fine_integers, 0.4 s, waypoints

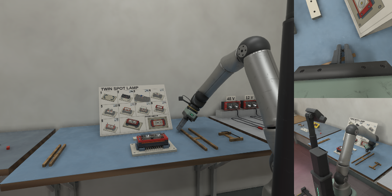R 537 164 27, 13 56 -82, 97 -24 0, 7. Base. Camera -338 483 318, 98 -16 -13, -16 -99 -3
53714,16413,2735,-21169,-16548,-6621,735,0,0,0

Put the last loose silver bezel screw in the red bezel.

53726,16402,8203,-21170,-16545,-6621,44,1,-5,0
